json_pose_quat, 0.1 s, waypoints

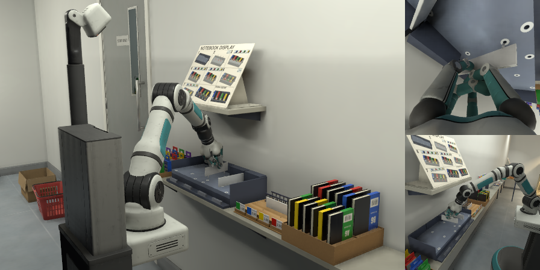R 652 435 118, 46 16 -87, -8 99 14, 2, tips 0 -8 145, -14 4 118, 6 7 145, -7 8 145, 20 7 91. Base. Camera -464 -1158 637, 53 82 -19, 84 -55 -2
{"arm": {"position": [0.652, 0.435, 0.118], "rotation": [0.240, -0.022, 0.967, 0.079], "gripper": 0.002, "thumb": [0.000, -0.008, 0.145], "index": [-0.014, 0.004, 0.118], "middle": [0.006, 0.007, 0.145], "ring": [-0.007, 0.008, 0.145], "little": [0.020, 0.007, 0.091]}, "base": [0.000, 0.000, 0.000]}

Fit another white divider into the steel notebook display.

{"arm": {"position": [0.654, 0.437, 0.114], "rotation": [0.234, 0.006, 0.971, 0.047], "gripper": 0.000, "thumb": [0.000, 0.000, 0.140], "index": [-0.017, 0.006, 0.112], "middle": [0.000, 0.001, 0.140], "ring": [-0.001, 0.002, 0.141], "little": [0.020, 0.007, 0.094]}}
